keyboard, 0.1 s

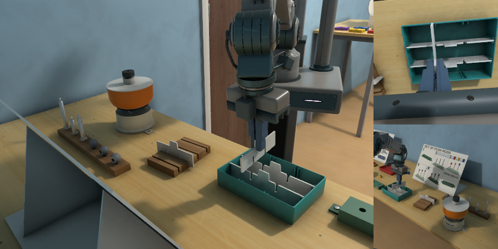R 129 308 547, 9 99 8, 69 -1 -73, 2. Camera 410, -2 43 90, 100 5 0

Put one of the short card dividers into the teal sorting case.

> a1 f6 s1 x2
